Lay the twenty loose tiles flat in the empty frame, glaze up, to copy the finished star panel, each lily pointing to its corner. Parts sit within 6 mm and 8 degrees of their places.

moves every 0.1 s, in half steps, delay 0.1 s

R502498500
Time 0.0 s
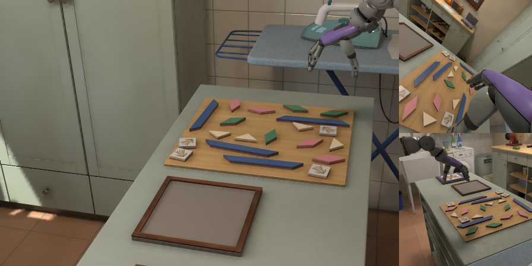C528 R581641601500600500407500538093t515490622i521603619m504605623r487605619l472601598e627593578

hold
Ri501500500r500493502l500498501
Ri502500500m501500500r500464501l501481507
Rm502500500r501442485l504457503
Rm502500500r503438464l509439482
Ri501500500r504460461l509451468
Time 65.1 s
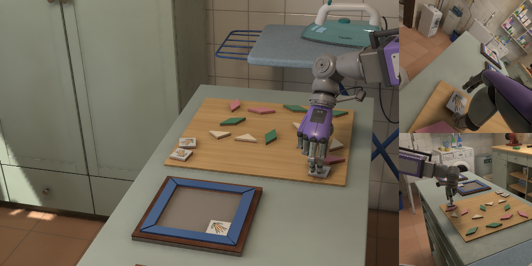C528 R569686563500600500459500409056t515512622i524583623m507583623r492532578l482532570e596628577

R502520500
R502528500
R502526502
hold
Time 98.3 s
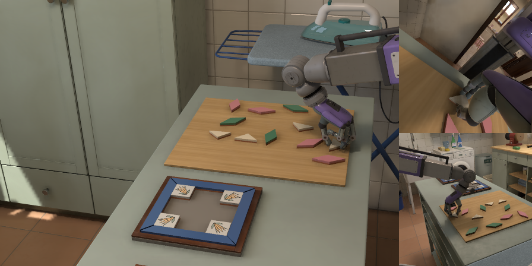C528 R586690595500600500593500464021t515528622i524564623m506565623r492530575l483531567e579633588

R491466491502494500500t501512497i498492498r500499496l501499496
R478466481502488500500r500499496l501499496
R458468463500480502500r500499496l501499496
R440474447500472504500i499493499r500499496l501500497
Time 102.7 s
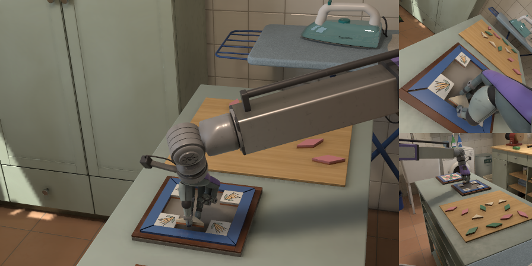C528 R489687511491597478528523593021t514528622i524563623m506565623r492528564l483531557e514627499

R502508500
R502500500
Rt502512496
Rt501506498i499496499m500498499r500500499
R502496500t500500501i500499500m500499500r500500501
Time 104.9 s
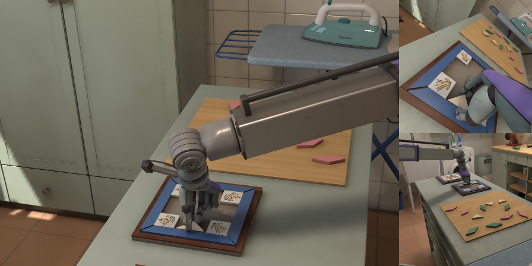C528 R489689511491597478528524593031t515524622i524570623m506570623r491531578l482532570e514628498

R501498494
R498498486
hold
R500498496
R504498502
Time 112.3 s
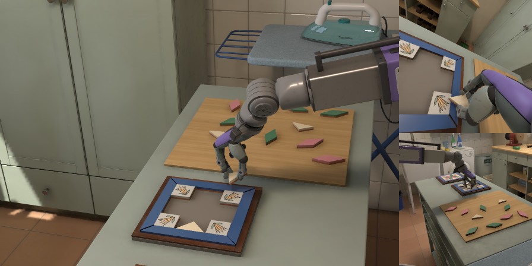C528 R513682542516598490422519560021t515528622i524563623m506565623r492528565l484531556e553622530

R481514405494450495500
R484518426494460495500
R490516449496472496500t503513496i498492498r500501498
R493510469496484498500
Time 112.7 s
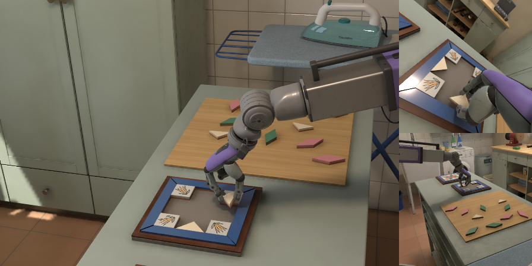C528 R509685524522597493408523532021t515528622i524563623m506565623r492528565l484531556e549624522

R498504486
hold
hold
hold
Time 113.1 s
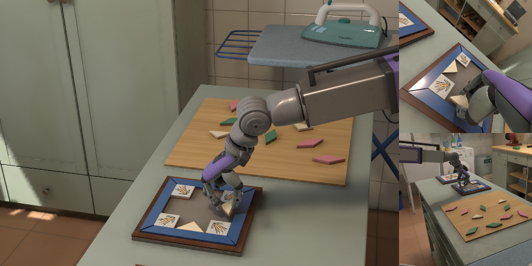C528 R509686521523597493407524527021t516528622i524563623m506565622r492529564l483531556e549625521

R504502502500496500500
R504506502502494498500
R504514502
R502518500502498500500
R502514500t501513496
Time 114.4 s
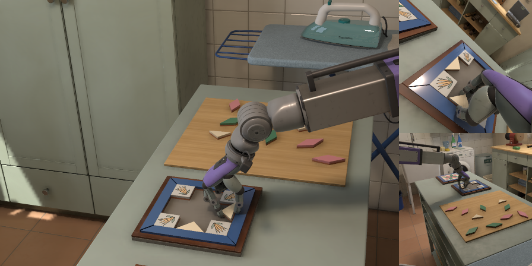C528 R509689522524597495406524525024t515526622i524564623m506567623r492529565l483531556e549627521

Rt501497500i500504500m500503500l501500500
Ri500504499m500504499
Rt499498500i500505500m500503500r499501506l500500506
Rt499500500l499501510
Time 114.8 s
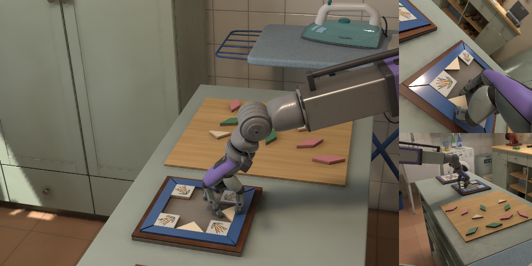C528 R509689522524597495406524525030t516524622i524568623m506570622r492529564l483531556e549627521

Rl499501508
Rr500500505l500500504
R506498499r500500505l500500505
R512500497
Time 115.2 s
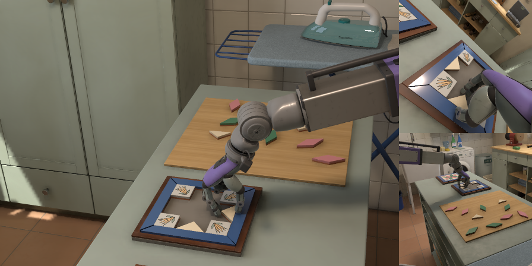C528 R509689522524597495406524525032t515524622i524571623m506571623r492530573l482531564e549627521

R514500498r500501503l500500504
R510498499r500501502l500501502
R504498500i499500500l500501502
R498496502
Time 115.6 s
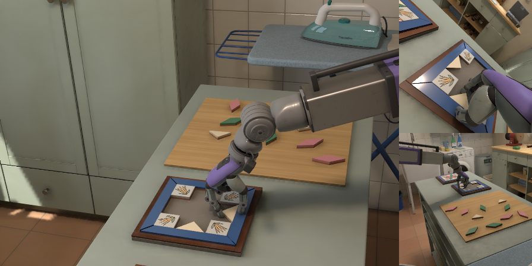C528 R511689521524597495406524525032t515524622i524571623m506571623r492531577l482531569e551627521

R496488502m501500500l500501502
R498474502
R505466507500498500500
R512464517500494502500r500501500
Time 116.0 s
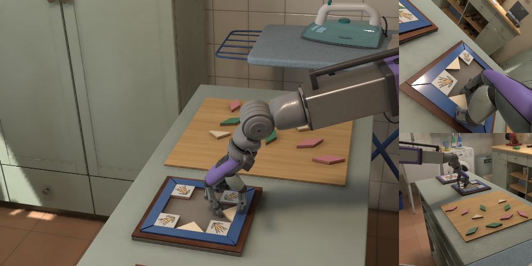C528 R510686521524597495406524525032t515524622i523571623m507571623r492531578l482532570e550624521

R524472537500486502500t500498500i500502500m499502500
R535480560500478504500
R547488580499470506500
R554494593501466506500m500501500
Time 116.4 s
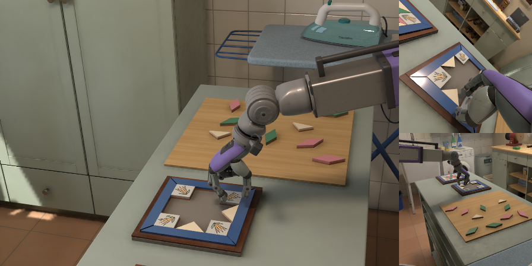C528 R515682530522597498404522514035t515522622i523573623m506573623r492532578l482532570e558621532

R559496597501464506500
R559498599499464506500
R559498601499464506500
R559500601499462506500
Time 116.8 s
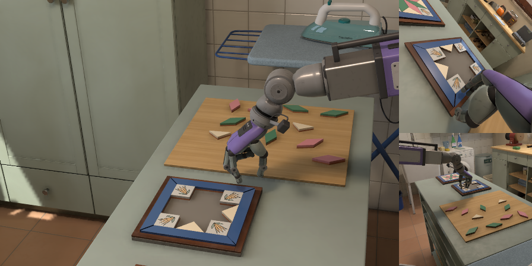C528 R526681549518598502402518490036t515522622i523573623m506574623r492532578l482532570e569621551

R559498601499462508500
R561498601497462508500
R561498601497464506500
R559500601497464506500
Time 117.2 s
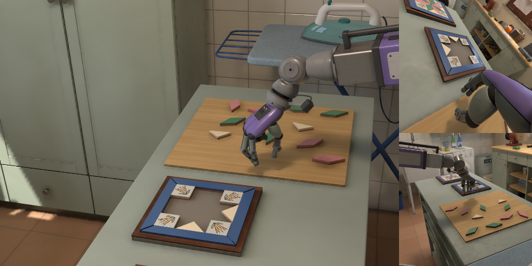C528 R537681569511599505407512465036t515522622i523573623m506574623r492532578l482532570e579622572

R559500601497462506500
R559498599498462504500
R559498601498462504500
R559498601496464504500
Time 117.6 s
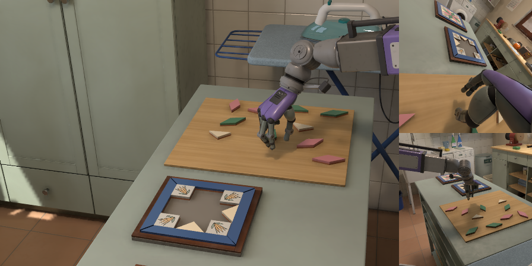C528 R548681589506600505418507443036t515522622i523573623m506574623r492532578l482532570e586623594

R559500601496464504500
R559500603496462504500
R555506597496464502500
R550516588496468502500
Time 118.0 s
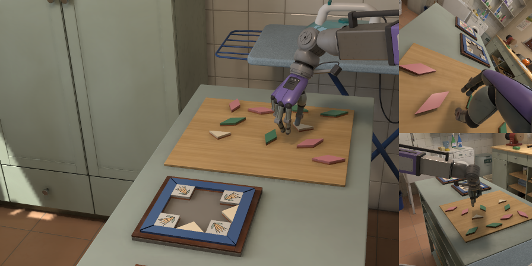C528 R559681609501600502435502424036t515522622i523573623m506574623r492532578l482532570e591625616

R541522569498474500500
R529520550498482500500
R517512528500488498500
R507504513
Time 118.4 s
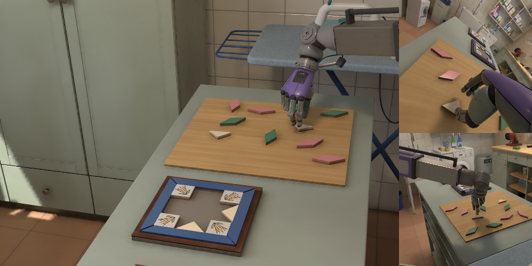C528 R566685622499600500448499415036t515522622i523573623m506574623r492532578l482532570e593629629

hold
hold
hold
hold
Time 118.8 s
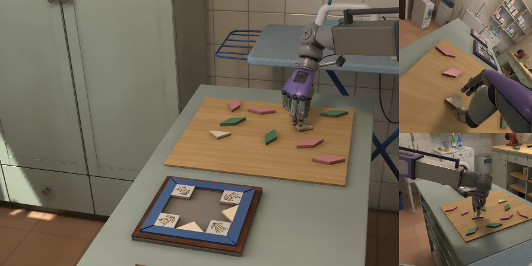C528 R566685623500600500449500414036t515522622i523573623m506574623r492532578l482532570e592629629

hold
R500500498
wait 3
R502506498
R502514496
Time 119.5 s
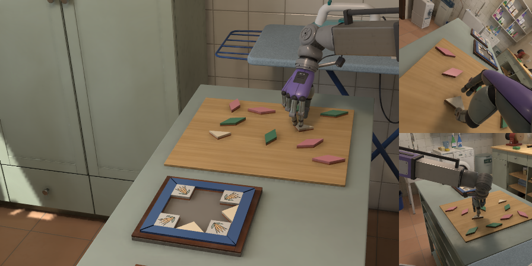C528 R566686622500600500449500414036t515522622i523573623m506574623r492532578l482532570e592629629

R502524498498502502500
R500528498
R500520500500500500500
hold
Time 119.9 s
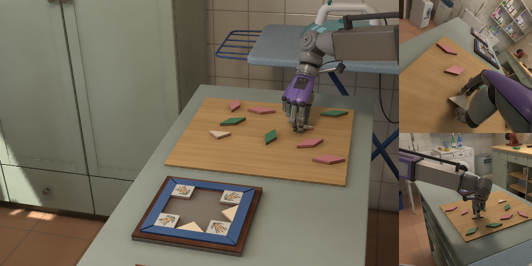C528 R566691622500600499449499414036t515522622i523573623m506574623r492532578l482532570e592634629

R502500500
Rt499502500i500497500m500498500
Rt500505500i500493500m500495500
Rm500494500
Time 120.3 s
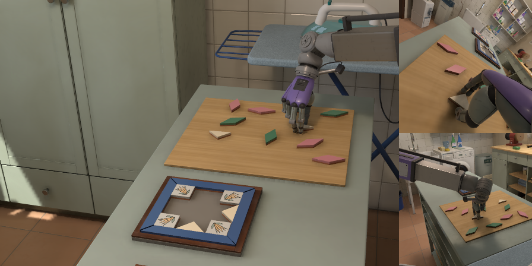C528 R566691622500600500449500414033t515523622i523570623m506572623r492532578l482532570e592634629

Rt500505500i500493500m500495500
Rt500505500m500495500
Rm500495500
Rt500503499i500497500m500499500
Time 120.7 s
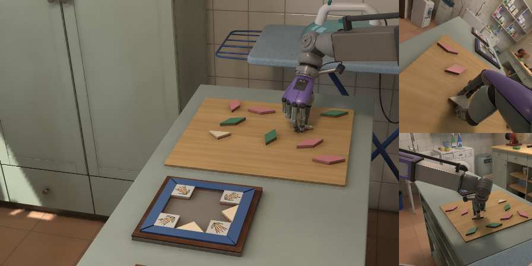C528 R566691622500600500449500414024t515526623i524565623m506566623r492532578l482532570e592634629

Rt500508497i500495499m500498498r500499498l501500498
Rt501512496i499494499m500496498r500499496l502499496
Rt501513496i499494499m500495498
Ri499493498m500494498r500499496l502499496
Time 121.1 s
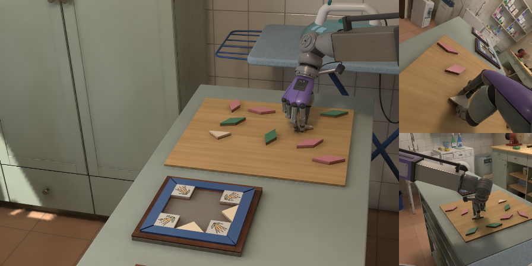C528 R566691622500600500449500414022t515528622i524564623m506566623r492531575l483531567e592634629

Rr500499496l502499496
Rr500499496
Rr500499496l501499496
Rr500499496l500500497
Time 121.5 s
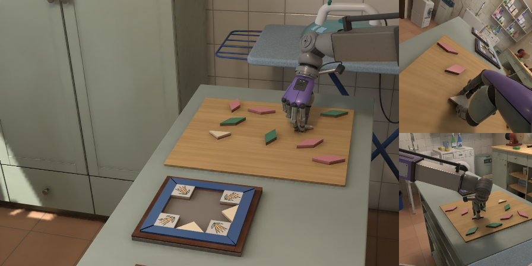C528 R566691622500600500449500414021t515528622i524563623m506565622r492530571l484530562e592634629

hold
R500492498r500499496l500500498
R500478498
R497468494t502512497r500499496l501501498
R488466485
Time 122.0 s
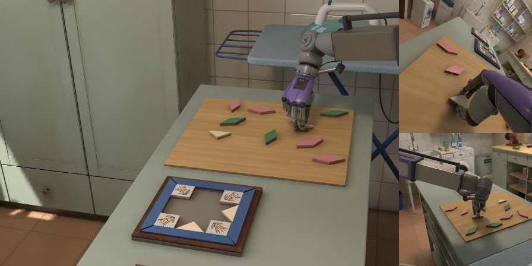C528 R566689622500600500449500414021t515528622i524563623m506565622r492528567l483530559e592631629

R474468467502498498500
R456472447504494498500r499500497l500500499
R440478429506492497500
R429488417506492497500
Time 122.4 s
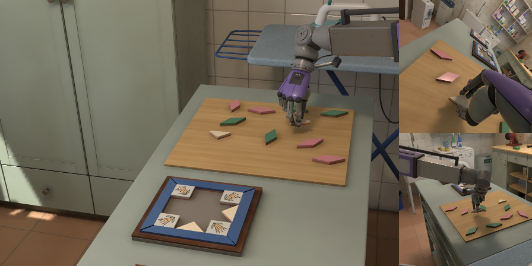C528 R560683614501600502451502413021t516528622i524563623m506565622r492528565l483531557e585626620

R426496411506492497500
R424498411506492499500
R424498409506492499500
R426498411506492499500
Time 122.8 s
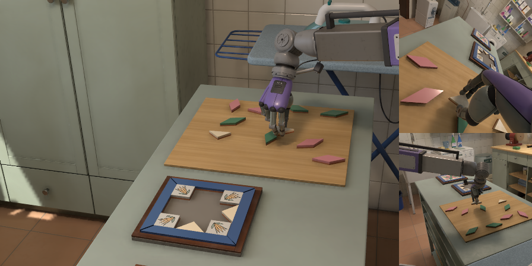C528 R545682597504600507456508410021t516528622i524563623m506565622r492528564l483531556e570624603

R426500411506492497500
R424498411506494497500
R426498409506494499500
R426498411506492499500
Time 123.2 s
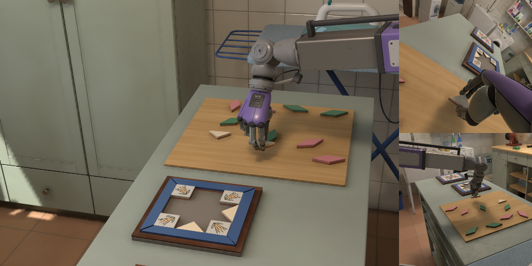C528 R530682580506599512461514409021t516528622i524563623m506565622r492528564l483531556e555623586

R426498411506492499500
R426498411506492499500
R426498411506492499500
R426498411504492498500
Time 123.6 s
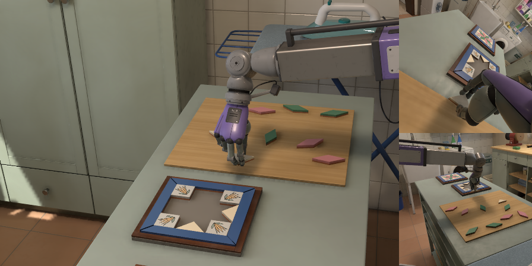C528 R516682562507598518466519408021t516528622i524563623m506565622r492528564l483531556e539623569

R429504415504492498500
R438512425506494501500
R450516440504494500500
R465516458502496500500
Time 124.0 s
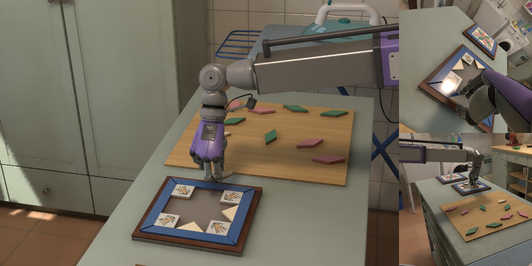C528 R502684546507597522471523407021t516528622i524563623m506565622r492528564l483531556e526624555

R481510476
hold
R502498498500500502500
hold
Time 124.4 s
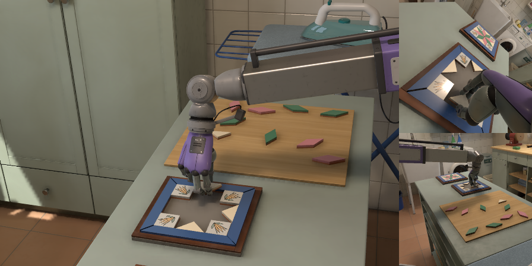C528 R498686541507597523473524407021t516528622i524563623m506565622r492528564l483531556e523626552

hold
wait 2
R502496502
R504496504
hold
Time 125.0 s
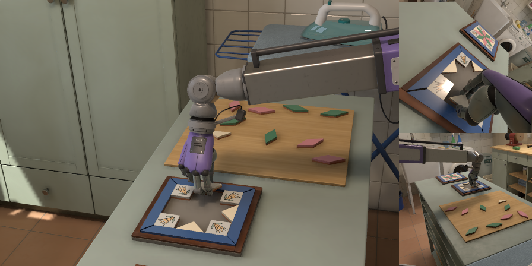C528 R498686541507597523473524407021t516528622i524563623m506565622r492528564l483531556e523626552

hold
hold
R502500500500498500500
R502506500502496500500
R502512500
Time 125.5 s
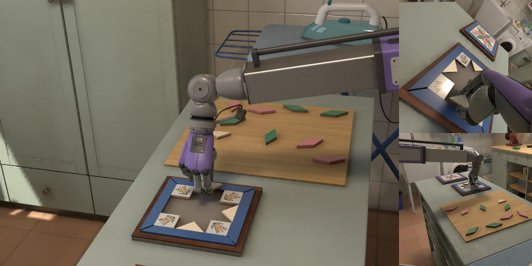C528 R498686541507597523473524407021t516528622i524563623m506565622r492528564l483531556e523626552

R502516500
R502512502
Ri498492499r500501498
R504498502
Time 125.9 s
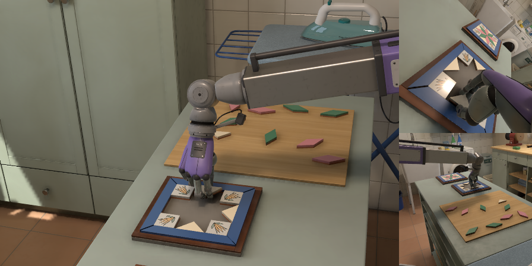C528 R498689541507597524474525407021t516528622i524563623m506565622r492528564l483531556e523628552

Rt501509498i499494499m500496499r500501499
Rt500503499i500498499m500499499r499500500
R502496502t500500499i501502500m500501500r500499500
Rt500500499
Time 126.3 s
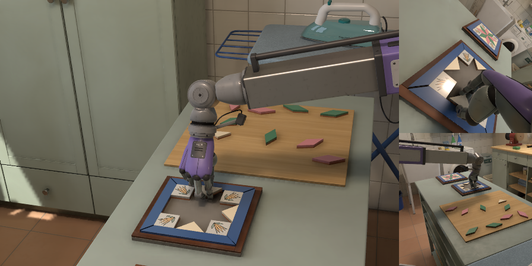C528 R498689542507597524474525407022t515527622i524563623m506565622r492529564l483531556e523628552

Rt500499500m500501500
R502496500i500502500m500501500
Rt500497500i500506500m500503500
Rt500498500m500503500r500500501l500500502
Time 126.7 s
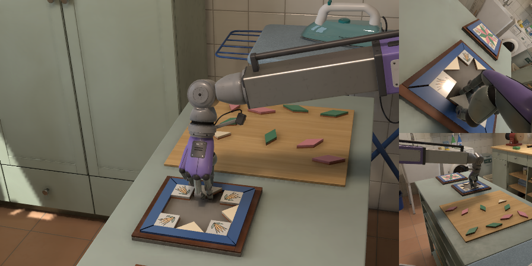C528 R498689542507597524474525407026t515526622i525566623m506567622r492528564l483531556e523628552

Rt500499500i499504499m500503500r500500504l500499505
Rr499502507l499501507
Ri499500500r499502507l500500508
Rr499501505l500502508
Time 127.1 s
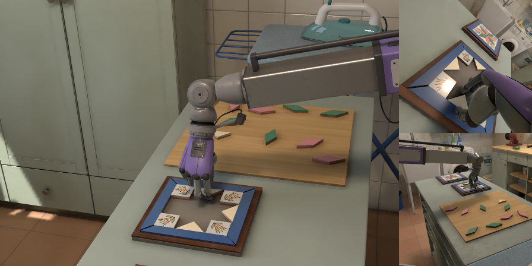C528 R498689542507597524474525407031t515524622i524570622m506570622r492529570l482530562e523628552

R504498504r500501503l500501505
R507498513r500501503l500502504
R508498517r500501503
Ri500501500l500501502
